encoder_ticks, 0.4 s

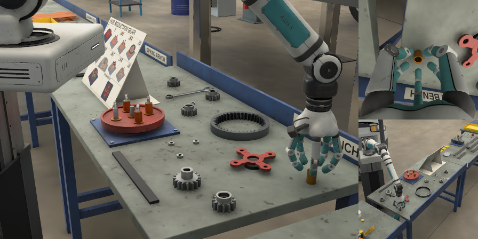R joints -15 70 67 0 43 -72, 689 173 51, 0 0 -100, 5 100 0, 46, tips 0 -31 147, 29 -9 146, 18 25 146, -18 25 147, -29 -10 147. Torso joints 864. Base. Camera 544 -899 584, -16 92 -37, 99 16 -2
1875,2849,2805,2054,2536,1224,46,0,-31,147,29,-9,146,18,25,146,-18,25,147,-29,-10,147,864,0,0,2048

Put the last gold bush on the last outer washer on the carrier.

1873,2883,2775,2046,2536,1232,32,0,-22,147,21,-7,146,13,18,146,-13,18,147,-21,-7,147,864,0,0,2048
